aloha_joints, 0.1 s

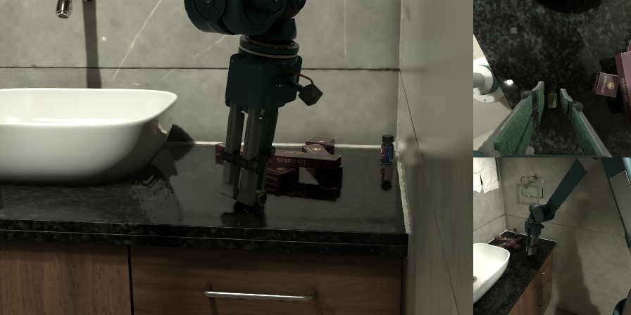R joints -15 34 141 11 91 -92, 759 260 34, -7 17 -98, 95 31 -1, 38. Torso joints 116. Camera 45 -712 400, 56 79 -26, 81 -58 -2
[-0.270, 0.593, 2.456, 0.184, 1.588, -1.614, 0.23, 0.116]

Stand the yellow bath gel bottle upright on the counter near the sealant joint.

[-0.406, 0.590, 2.453, -0.135, 1.586, -1.479, 0.23, 0.116]
